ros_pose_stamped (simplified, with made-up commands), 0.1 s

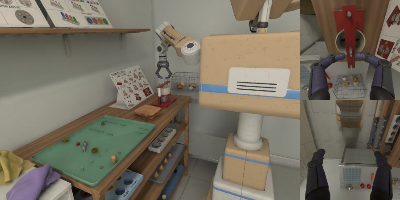R 284 15 329, 0 0 -100, 0 100 0, 126, tips 0 -74 146, 0 74 147. L 416 610 192, 11 2 -99, 0 100 2, 21, tips 0 20 130, 0 -18 131. Base. Camera -885 27 518, 83 46 -33, 47 -88 -5
right_pose: {position: {x: 0.2838, y: 0.0146, z: 0.3287}, orientation: {x: 0.000, y: -1.000, z: 0.001, w: 0.001}}
right_gripper: {position: 0.1261}
right_thumb: {thumb_x: 0.0000, thumb_y: -0.0744, thumb_z: 0.1461}
right_index: {index_x: 0.0000, index_y: 0.0737, index_z: 0.1467}
left_pose: {position: {x: 0.4165, y: 0.6100, z: 0.1922}, orientation: {x: 0.001, y: 0.998, z: 0.010, w: 0.054}}
left_gripper: {position: 0.0213}
left_thumb: {thumb_x: 0.0000, thumb_y: 0.0196, thumb_z: 0.1302}
left_index: {index_x: 0.0000, index_y: -0.0183, index_z: 0.1305}
base: {forward: 0.0000, left: 0.0000, turn_left: 0.000}

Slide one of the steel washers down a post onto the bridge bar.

right_pose: {position: {x: 0.2843, y: 0.0146, z: 0.3286}, orientation: {x: 0.000, y: -1.000, z: 0.001, w: 0.001}}
right_index: {index_x: 0.0000, index_y: 0.0736, index_z: 0.1468}
left_pose: {position: {x: 0.4170, y: 0.6100, z: 0.1921}, orientation: {x: 0.001, y: 0.998, z: 0.010, w: 0.054}}
left_gripper: {position: 0.0220}
left_thumb: {thumb_x: 0.0000, thumb_y: 0.0199, thumb_z: 0.1303}
left_index: {index_x: 0.0000, index_y: -0.0190, index_z: 0.1310}
base: {forward: -0.0011, left: 0.0000, turn_left: 0.000}
